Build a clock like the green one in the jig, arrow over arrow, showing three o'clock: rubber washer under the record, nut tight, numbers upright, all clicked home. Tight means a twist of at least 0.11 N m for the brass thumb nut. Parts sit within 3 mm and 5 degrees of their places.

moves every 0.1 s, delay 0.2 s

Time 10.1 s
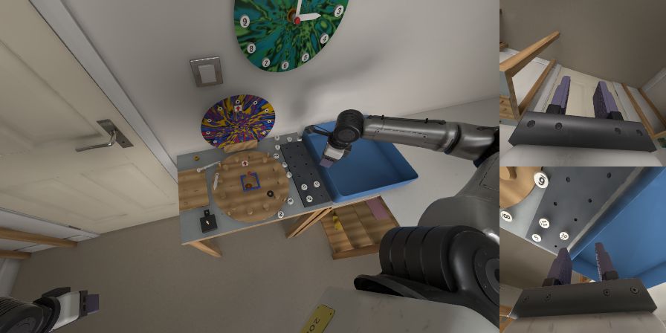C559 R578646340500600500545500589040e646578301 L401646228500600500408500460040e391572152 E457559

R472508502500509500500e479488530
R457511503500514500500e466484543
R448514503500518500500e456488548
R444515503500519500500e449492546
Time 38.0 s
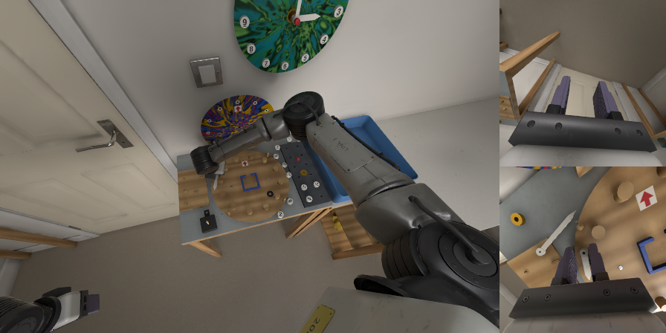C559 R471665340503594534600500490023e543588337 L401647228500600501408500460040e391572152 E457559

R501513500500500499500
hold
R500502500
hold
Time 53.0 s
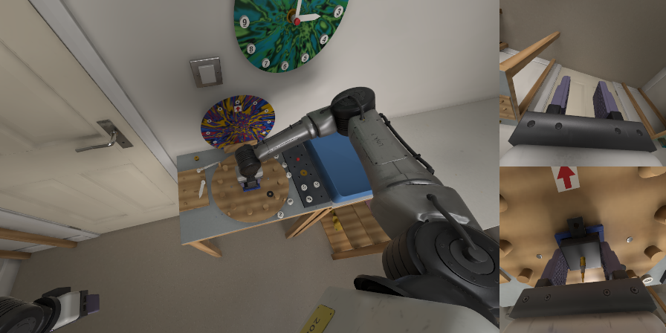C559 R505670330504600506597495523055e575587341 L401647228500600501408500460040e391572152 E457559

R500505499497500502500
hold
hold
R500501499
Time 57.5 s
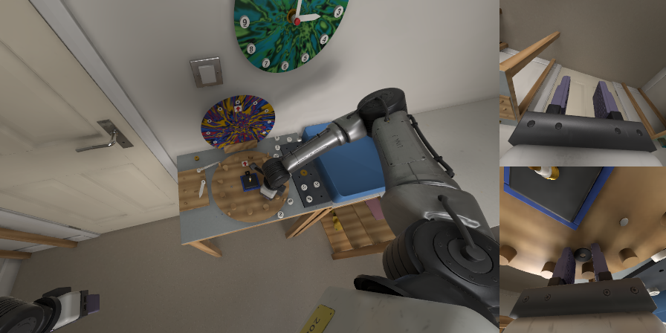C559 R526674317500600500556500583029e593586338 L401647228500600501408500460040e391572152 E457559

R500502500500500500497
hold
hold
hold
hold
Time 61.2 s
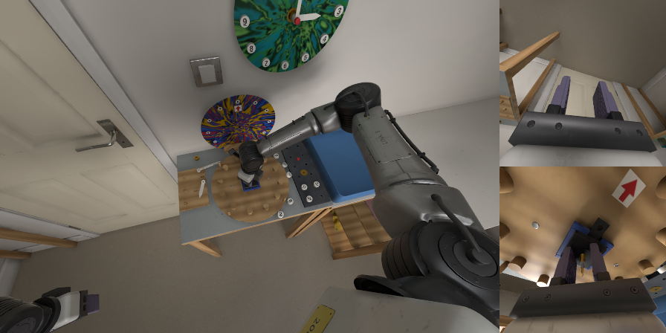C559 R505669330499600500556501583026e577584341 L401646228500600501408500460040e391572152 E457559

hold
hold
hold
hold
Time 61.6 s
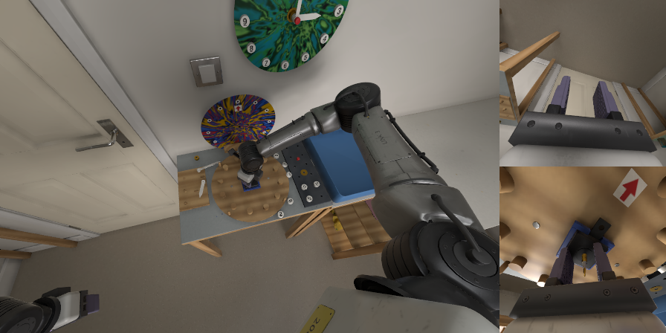C559 R505669330499600500556501583034e577584341 L401646228500600500408500460038e391572152 E457559

R500495500 L504501503501504499500
R500483500 L511503509505510498500
R500468502500499500500 L520506516510518496500
R500455505501497499500 L528508522513525493500
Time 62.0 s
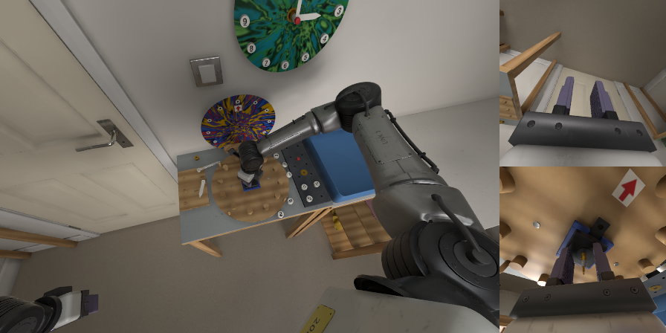C559 R505668330499600500556501583034e577584341 L402647229501600502407502464030e391572152 E457559

R498446511502491497500e505472502 L533509525515529492500
R496441518505483495500e499468502 L534508526516531492500
R494440524507477494500e496468501 L534506525517530493500
R493440526508475494500e495469500 L533505525519529495500
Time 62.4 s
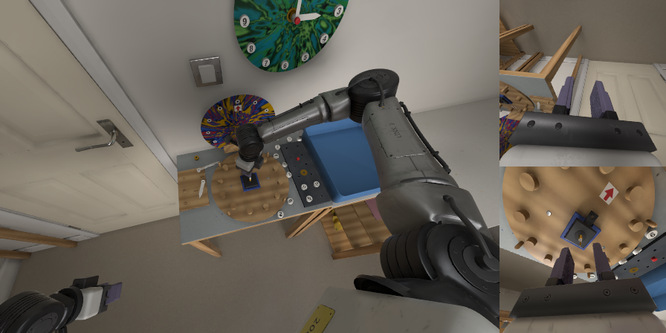C559 R505648333501600502548497588034e581576342 L414650238515597518401514502030e390575155 E457559

R493440527509476495500 L533504524521529497500
R493439528509476495500 L533502524523528498500e501514510
R493440528509476496500 L532500523524526499500e501512509
R492442528510475497500 L530499522525526500500e502514510
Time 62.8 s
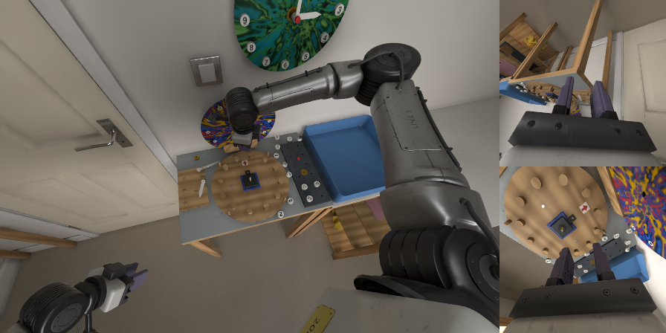C559 R502622344506599516514483598034e580562342 L428651249532588535413513548030e390580160 E457559

R492452528509479498500 L530498521525525501500e502516510
R492466529506486499500 L530496521526524502500
R492481530503492500500 L528495520528522504500
R492491531 L527493519530519505500
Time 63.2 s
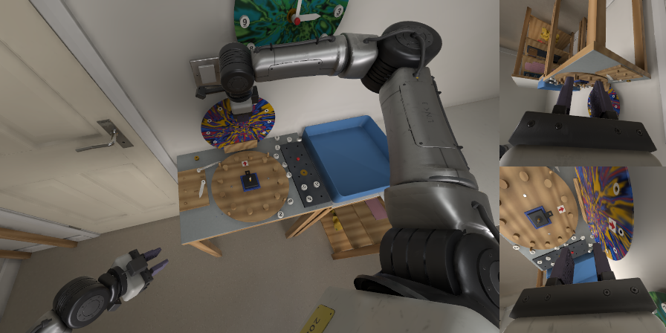C559 R499600356502595530482471594034e580552341 L441651258548573549437490577030e391587164 E457559

R492497530501499500500 L526492518531518505500
R493499528 L527490518531517506500
R495500520 L526490517531516507500
R498501510 L524489515532514508500
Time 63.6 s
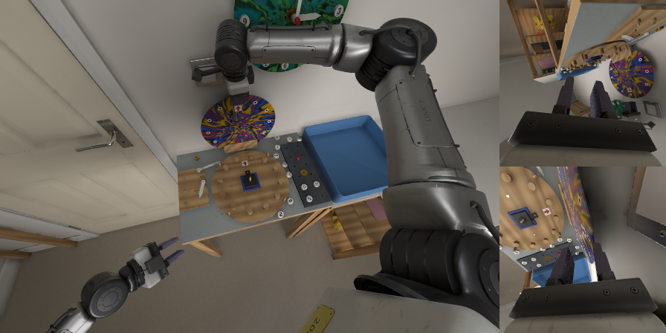C559 R495596369501595532477469592034e577551341 L453648267560552561462452579030e394597167 E457559

L522489513533512508500
L520489511534509509500
L518489510534506509500e531547493
L517488510534506509500e536547496
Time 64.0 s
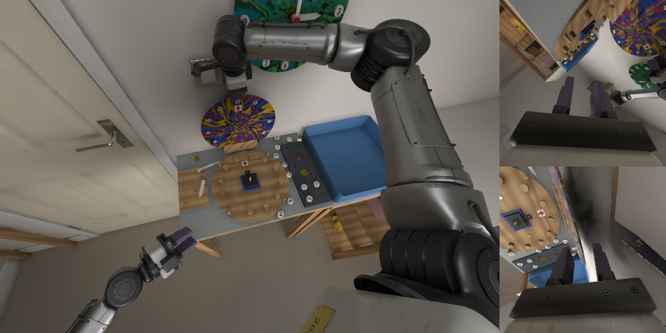C559 R495596373501595532477469592034e574552341 L463643273568529568483417553030e401615167 E457559

L516489509531505509500e540546499
L514491507525504507500e541542500
L509494504517503504500e532529501
L503497502508501502500e516514501
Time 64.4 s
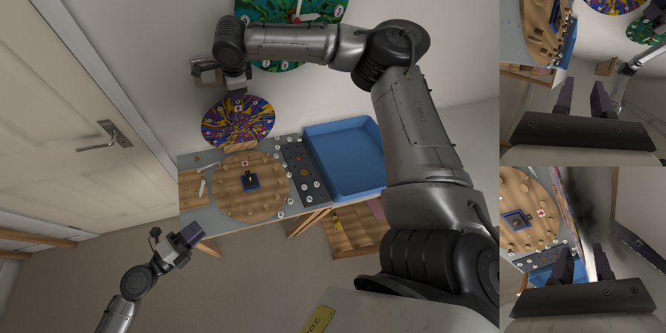C559 R495596373501595532477469592034e574552341 L470639277571505570497401510030e416635165 E457559

hold
hold
hold
R500506502500500500497
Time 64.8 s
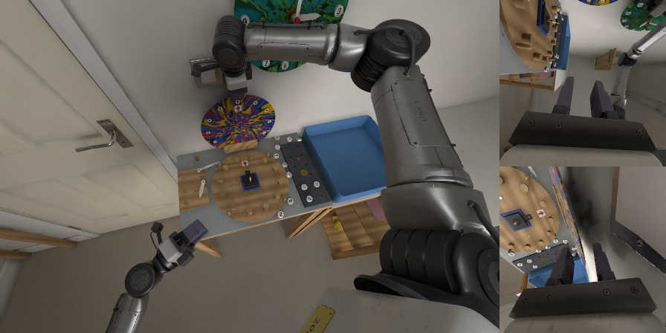C559 R495596373501595532477469592034e574552341 L471638278572500569500400500030e424642165 E457559

R500513504
R500515505
R500513504
R500511504
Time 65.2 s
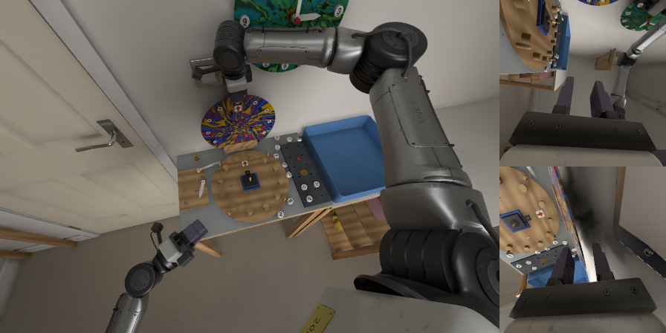C559 R494600374501595532477469592031e574553341 L471638278572500569500400500030e424642165 E457559

R500511504
hold
hold
R500500500
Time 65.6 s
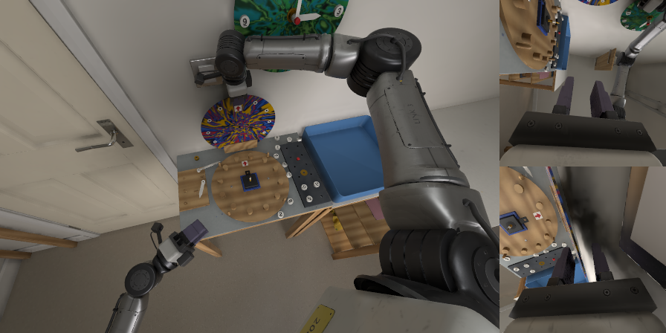C559 R495604376501595532477469592031e574555342 L471638278572500569500400500030e424642165 E457559

hold
R500500500500500500469
hold
hold
hold
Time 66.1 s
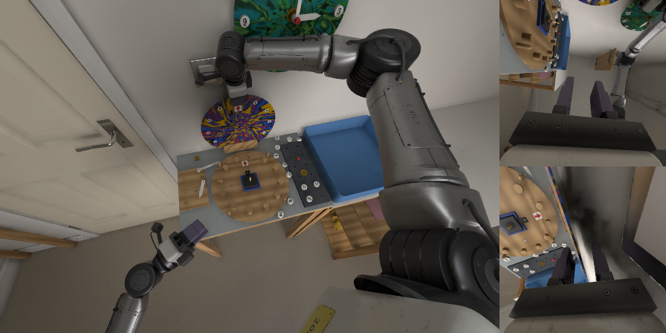C559 R495605376501595532477469592029e574556342 L471638278572500569500400500030e424642165 E457559

hold
hold
R500500501
hold
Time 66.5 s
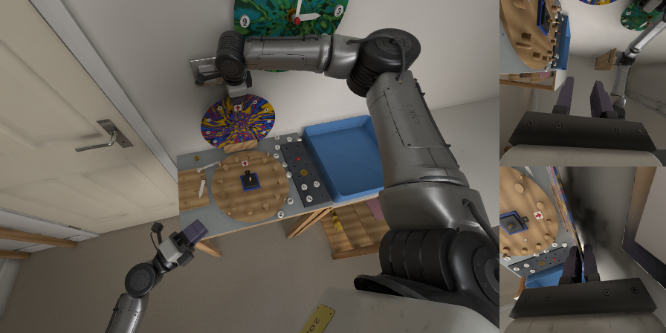C559 R495604375501595531476470592008e574556342 L471638278572500569500400500030e424642165 E457559

hold
R500490501
R500481500501501501500e502489498
R500474500500501500500
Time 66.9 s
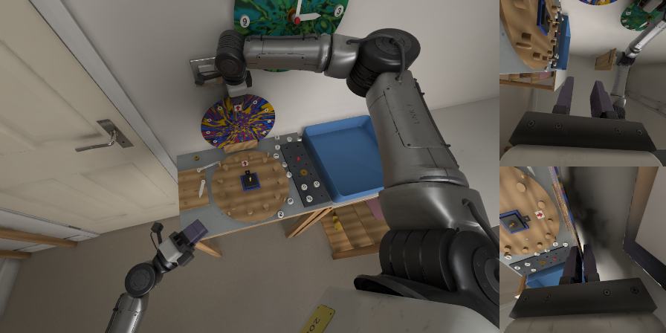C559 R495604375501596530476472593007e573556342 L471638278572500569500400500030e424642165 E457559

R501474497499501500500 L500500501
R502476490495501499500
R504479482491501498500
R507480472490501498500
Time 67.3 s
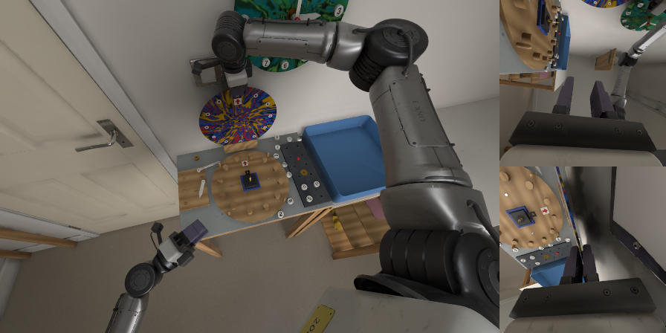C559 R495595373503597525476477594005e573552341 L471638278572500569500400500030e424642165 E457559

R510483462491502500500
R514489449488504502500e522495497
R518495441483507505500
R520503445478510506500
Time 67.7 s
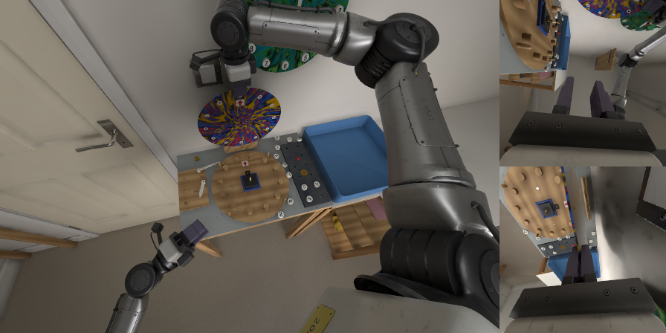C559 R499588359505600509478492597002e576549340 L471638278572500569500400500030e424642165 E457559

R520510455475512507500
R520517466473513507500
R519520475473513508500
R519525482472513508500
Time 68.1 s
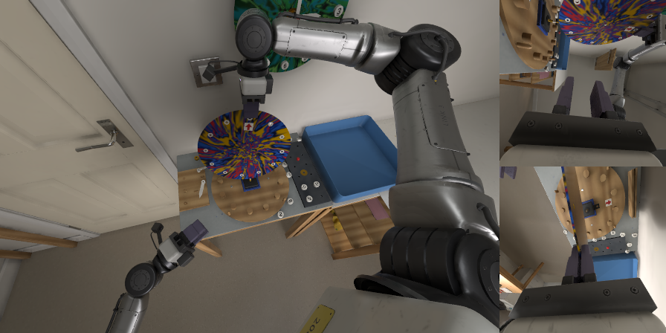C559 R507591338494597477491523597002e588553339 L471638277572500569500400500030e424642165 E457559

R519528486472513508500
R519531491472513507500
R518533495473513507500
R517535499473513508500e522518490
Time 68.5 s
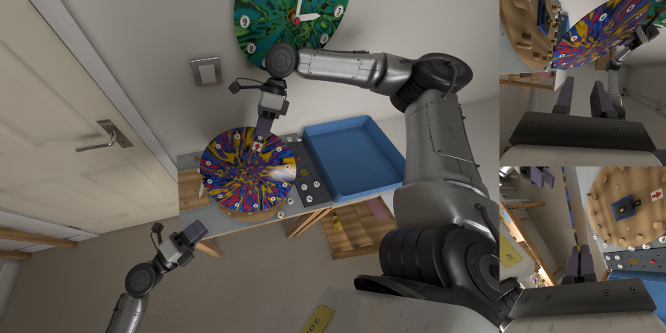C559 R514602331476579443504559581002e603564336 L471638278572500569500400500030e424642165 E457559

R516537501473513508500e517516491
R515538502473513508500e510517494
R514537502474512507500
R510528502481509505500
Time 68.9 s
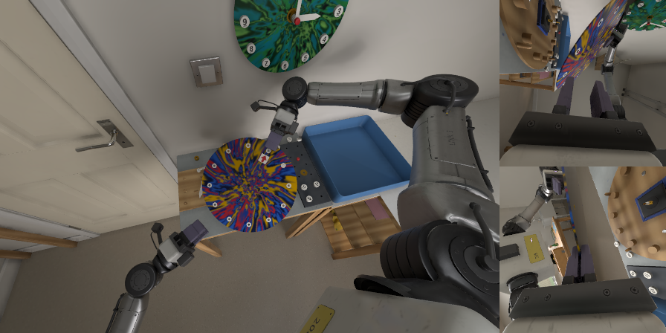C559 R521617330456547424508587549002e613572332 L471638278572500569500400500030e424642165 E457559

R506518501488505503500e501514498
R503512500491503503500e504520495
R503511500492503503500e505526493
R504511500492504502500e505527492
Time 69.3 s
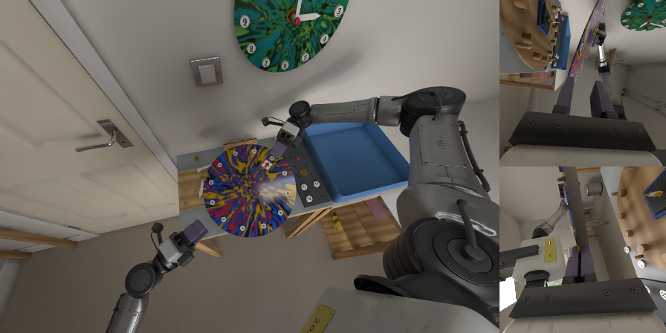C559 R525628331444524421506597525002e614579331 L471638278572500569500400500030e424642165 E457559

R503511501491504502500e505526491
R503512501490504503500e504528490
R504515501489504504500e504532487
R505517501488505504500e504536484
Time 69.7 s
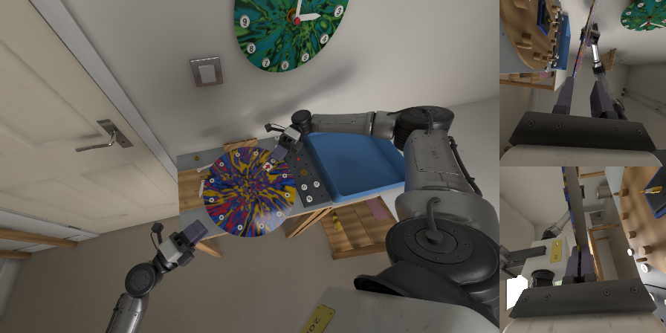C559 R527633331439513422504599513002e616590327 L471638278572500569500400500030e424642165 E457559

R504512500491504503500e503526487
R502505500e502511494
Re500502499
hold
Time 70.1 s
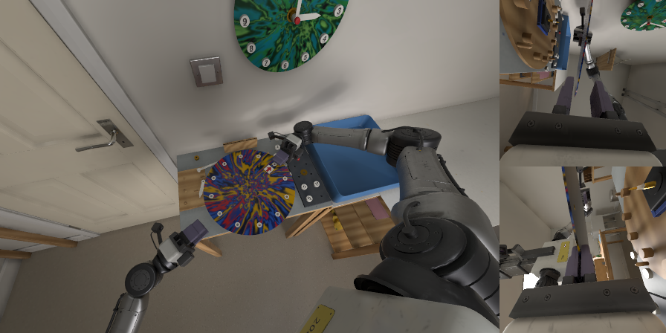C559 R528638331434500425500600500002e618603322 L471638277572500569500400500030e424642165 E457559

hold
L507502505e508506505
L515504511501500499500e517513511
L518504515e516513514
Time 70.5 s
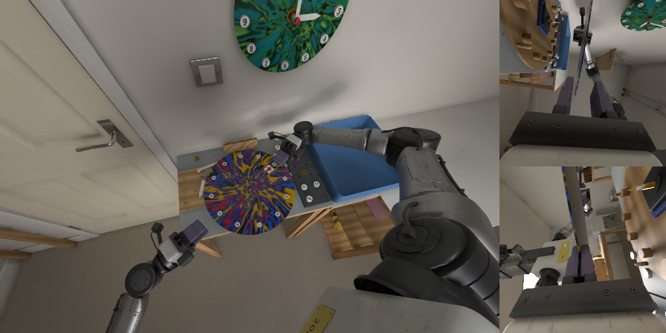C559 R528638332434500425500600500002e618603322 L471638278572500569500400500030e424642165 E457559

L515502514e510507514
L512500513
L511500512
L509500508
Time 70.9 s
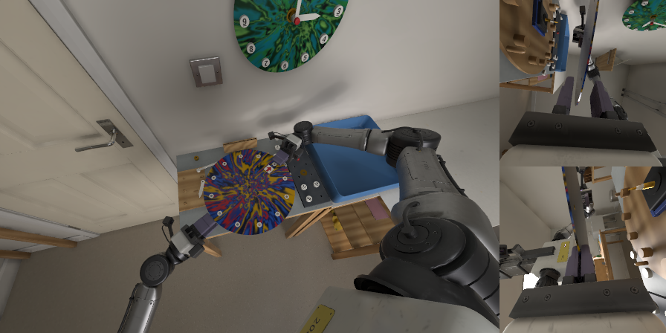C559 R528638332434500425500600500002e617603322 L478639283572498569499400499030e430647170 E457559

hold
hold
hold
L500500500500500500470
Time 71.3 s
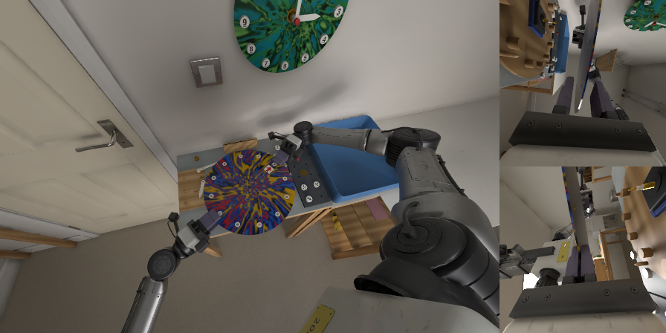C559 R528639332434500425500600500002e617603322 L481639286572499569499400499030e431647174 E457559

hold
hold
hold
hold
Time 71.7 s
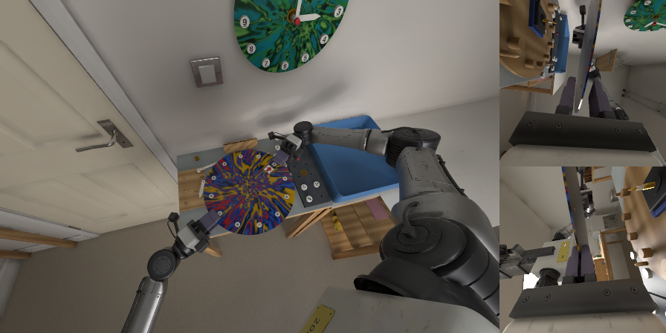C559 R528639332434500425500600500002e617603322 L481639286572499569499400499021e431647174 E457559

hold
hold
hold
R500500500500500500528
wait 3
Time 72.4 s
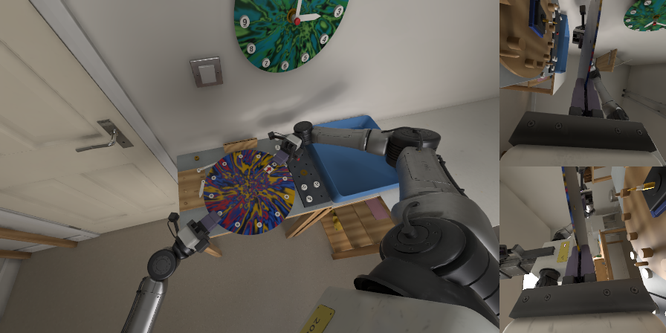C559 R528639332434501425500600500002e618603322 L481639286572499569499400499002e431647174 E457559

hold
hold
hold
hold
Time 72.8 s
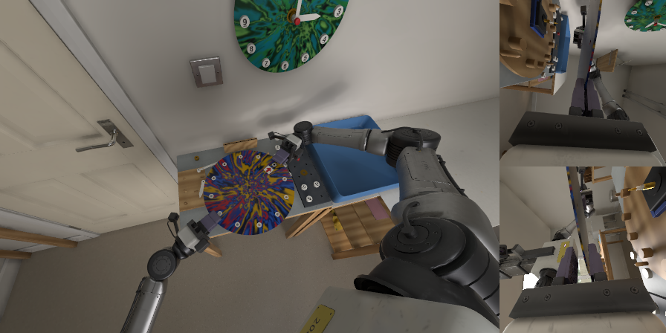C559 R528639332434500425500600500025e618603322 L481640286572499569500400500002e431647174 E457559

R505500501
R517500504e509496496
R523499506e511496494
R515499504 Le493495501
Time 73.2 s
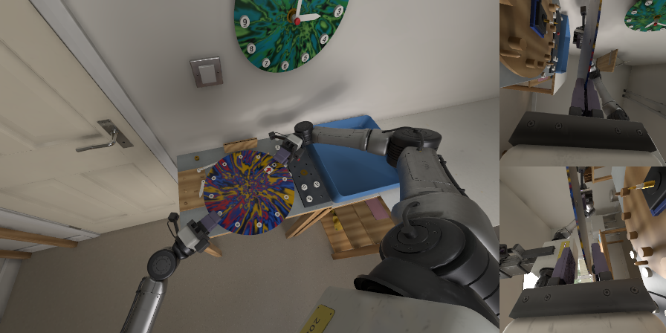C559 R530639332434500425500600500030e618603322 L481640286572499569500400500002e431647174 E457559

Le487490502
R505501501 L500500501500498500500e486490503
R526503504501500499500e512491495 L505503503500494500500e491493502
R542506506503500497500e518485492 L511506505500490500500e497497502
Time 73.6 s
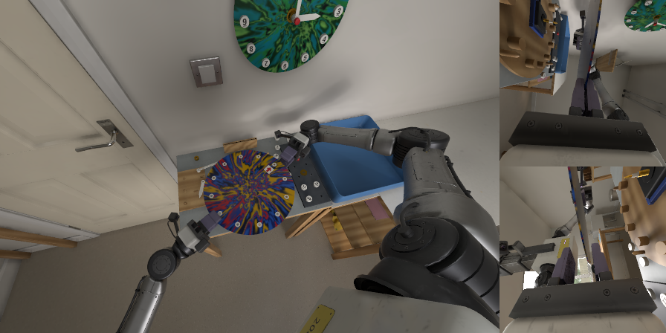C559 R535638333434500425500600500030e621602320 L481639286572499570500400499002e428645175 E457559

R533509502508500492500 L513507506501488499500e497498504
R515512496513500488500 L512506507501488499500e490491510
R506513493515500486500 L511504507501489500500
R508515493518500483500 L514504507501487500500
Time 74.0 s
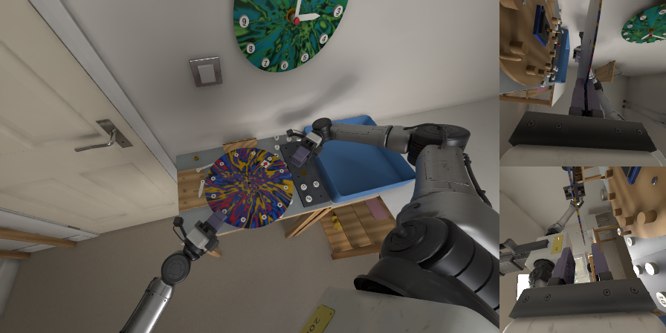C559 R548641334434512425508599508030e626595318 L485642288560499580499400500002e424642176 E457559

R512518494522501478500 L521509509501482499500
R518519497526501474500 L526514510500478499500
R525517500527501473500 L530516509499477500500e531519530
R528510505528502474500 L529515509499477500500e533514537
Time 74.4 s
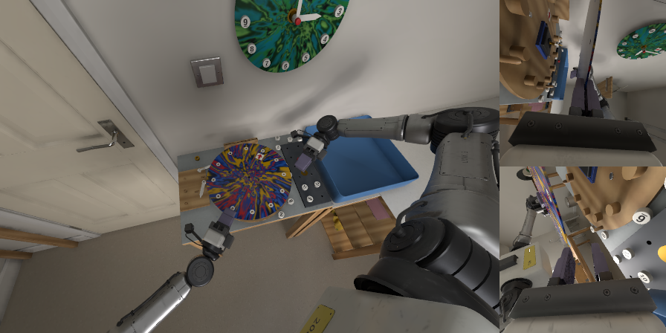C559 R552648331443549435535587535030e631583318 L492646292539499592500400499002e416631191 E457559

R531503510528502474500 L527513510500477500500e536508545
R535497514528502474500 L527512510501477500500e541505546
R536491516528502474500 L526512508501478500500e545505541
R531488515525502478500 L523511505501481500500e544506531
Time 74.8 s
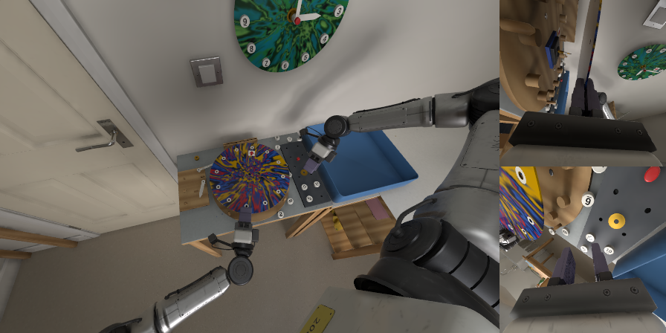C559 R564652334469588465563547562030e633562317 L504652296505501600500400501002e430637206 E457559

R524487513520501482500 L517508504501485500500e536505523
R516491509514501488500 L511505503501490500500e524502515
hold
R502499501 L500500500500499500500
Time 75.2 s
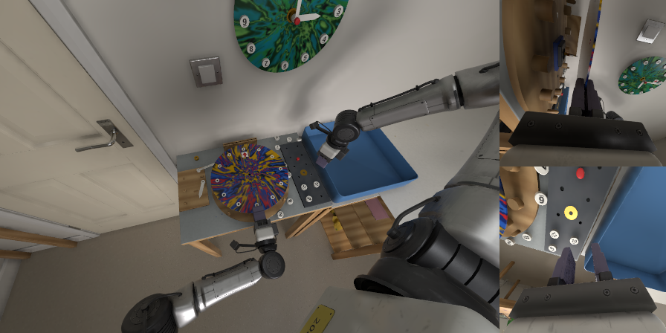C559 R576647340497600497572504569030e628543316 L513656298478500598500400500002e448639220 E457559

hold
hold
hold
hold
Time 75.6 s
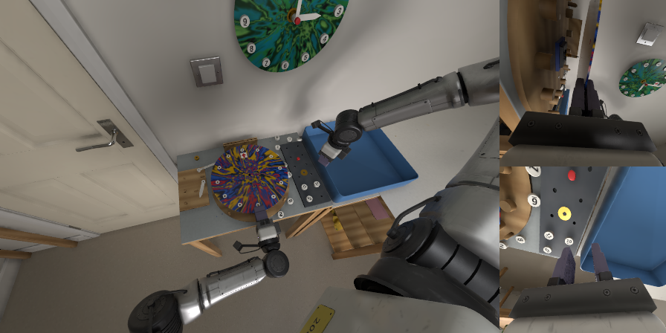C559 R578647340499600500573500569030e628540316 L513657298476501597500400501002e451640222 E457559

L500505500502501501500
L500510500
L501512499502501500500
L501511499
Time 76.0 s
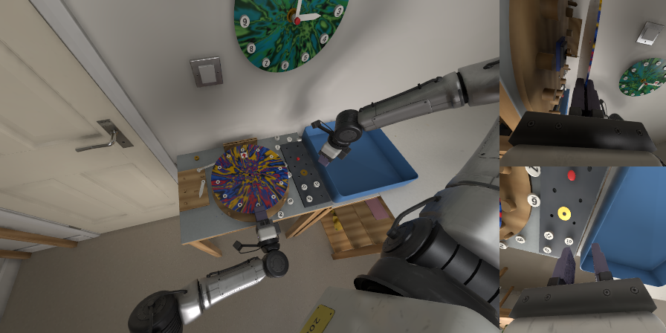C559 R578647340499600500573500569030e628540316 L513658298477500597500400500002e451640222 E457559

L500511500
L500510500
L500506500
L499502500
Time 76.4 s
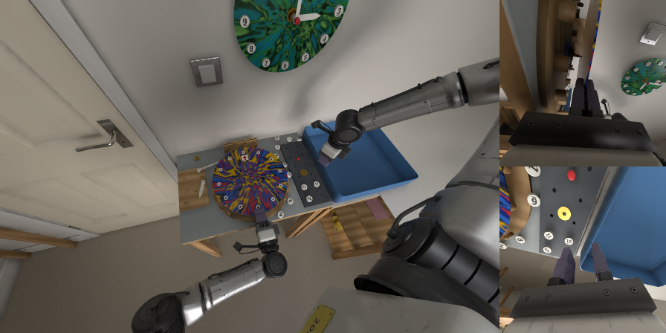C559 R578647340499600500573500569030e628540316 L513663298477499597500400499002e452641220 E457559

L499500500
L500500500
L502500500
L502500501
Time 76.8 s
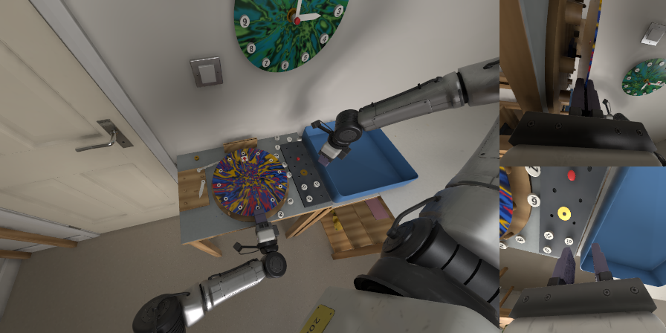C559 R578647340499600500573500569030e628540316 L513665298477499597500400499002e452642220 E457559

L500500502
L498501501
hold
L500501499
